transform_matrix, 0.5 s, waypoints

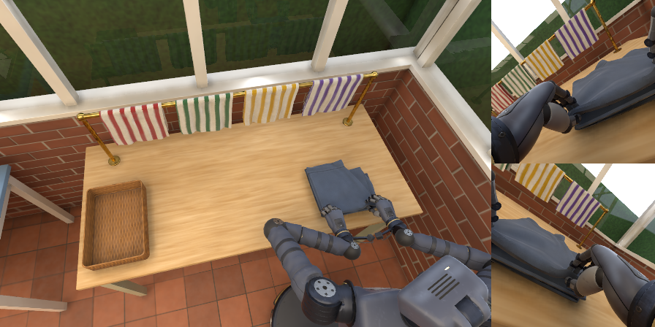R 527 -104 58, 50 22 -84, 81 22 54, 12, tips 16 34 124, 22 59 126, 4 63 125, -14 62 123, -30 64 111. L 467 81 58, 54 11 -84, -79 -29 -54, 11, tips 15 -34 124, 21 -59 126, 3 -61 126, -13 -61 123, -29 -64 111. Base. Camera -6 474 1273, 50 2 -87, 9 -100 3
right matrix: -0.308 0.811 0.498 0.527 0.949 0.222 0.224 -0.104 0.071 0.541 -0.838 0.058; gripper: 0.012; thumb: 0.016 0.034 0.124; index: 0.022 0.059 0.126; middle: 0.004 0.063 0.125; ring: -0.014 0.062 0.123; little: -0.030 0.064 0.111
left matrix: 0.304 -0.787 0.536 0.467 -0.950 -0.290 0.113 0.081 0.067 -0.544 -0.837 0.058; gripper: 0.011; thumb: 0.015 -0.034 0.124; index: 0.021 -0.059 0.126; middle: 0.003 -0.061 0.126; ring: -0.013 -0.061 0.123; little: -0.029 -0.064 0.111
base: 0.000 0.000 0.000

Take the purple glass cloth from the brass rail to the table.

right matrix: -0.307 0.811 0.498 0.524 0.949 0.222 0.224 -0.106 0.071 0.541 -0.838 0.064; gripper: 0.041; thumb: 0.015 0.018 0.124; index: 0.021 0.074 0.125; middle: 0.004 0.074 0.125; ring: -0.012 0.074 0.121; little: -0.027 0.077 0.109
left matrix: 0.305 -0.788 0.535 0.465 -0.950 -0.291 0.112 0.080 0.068 -0.543 -0.837 0.064; gripper: 0.041; thumb: 0.015 -0.018 0.124; index: 0.021 -0.074 0.126; middle: 0.004 -0.074 0.125; ring: -0.013 -0.075 0.121; little: -0.027 -0.077 0.109
